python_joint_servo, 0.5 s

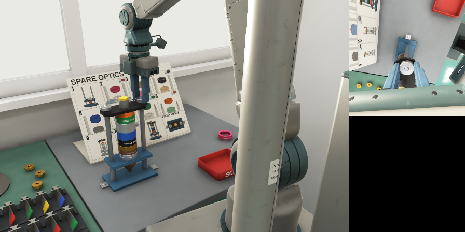R joints -1 10 15 108 -3 63 82, 476 104 253, 0 0 -100, -91 -42 0, 27. Torso joints 466. Camera -319 378 541, 83 -40 -39, -44 -90 -1
arm.servo_j([-0.011, 0.174, 0.263, 1.882, -0.050, 1.092, 1.432])
arm.gripper.move(0.027)
torso.move(0.466)

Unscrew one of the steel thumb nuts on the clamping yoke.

arm.servo_j([0.157, 0.183, 0.453, 1.884, -0.090, 1.094, 0.281])
arm.gripper.move(0.000)
